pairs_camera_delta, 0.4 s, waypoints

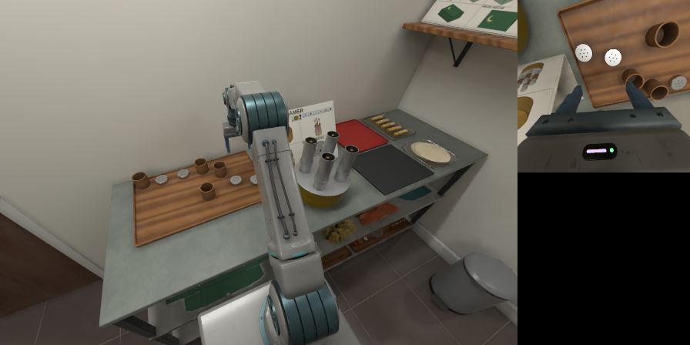R -85 -108 881, 0 71 70, -96 19 -19, 82. Base. Head -23 44. Camera 1544, 0 -71 -70

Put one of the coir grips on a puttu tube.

position x=-103 y=+39 z=+64 rotation rx=+0.4 ry=-0.2 rz=+0.1 | base forward=+0 left=+0 turn_left=+0.0
